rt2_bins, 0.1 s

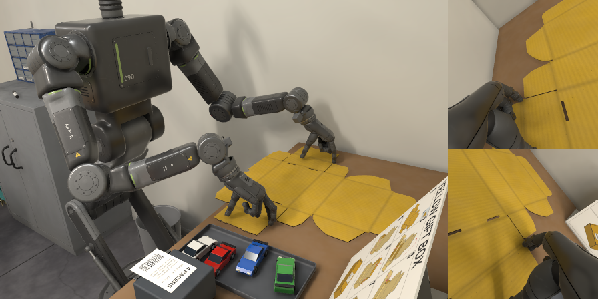R 471 -38 819, -7 -3 -100, 92 38 -8, 96, tips 15 -12 123, 24 104 125, 6 106 125, -10 40 66, -22 39 60. L 496 390 817, -7 -3 -100, -95 -32 7, 68, tips 15 12 123, 16 -97 126, 6 -43 75, -10 -40 66, -21 -39 60. Base. Camera 911 -725 1390, -54 73 -41, 81 58 -5

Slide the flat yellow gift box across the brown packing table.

0 129 128 128 128 128 128 0 128 128 128 128 128 128 128 128 128 128 128 128 128 128 128 129 128 128 128 128 128 80 128 128 128 128 128 128 128 128 128 128 128 128 128 128 128 126 128 128
